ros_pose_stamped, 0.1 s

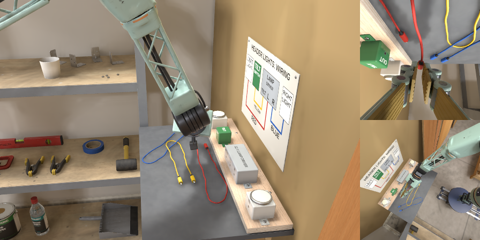R 888 482 91, 19 81 -56, -96 26 6, 11. Camera 694 -598 689, 11 88 -46, 99 -12 0
pose: {position: {x: 0.8875, y: 0.4820, z: 0.0906}, orientation: {x: -0.525, y: 0.709, z: 0.305, w: 0.358}}
gripper: {position: 0.0105}

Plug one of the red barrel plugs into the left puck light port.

pose: {position: {x: 0.8868, y: 0.5001, z: 0.0986}, orientation: {x: -0.465, y: 0.751, z: 0.281, w: 0.375}}
gripper: {position: 0.0003}
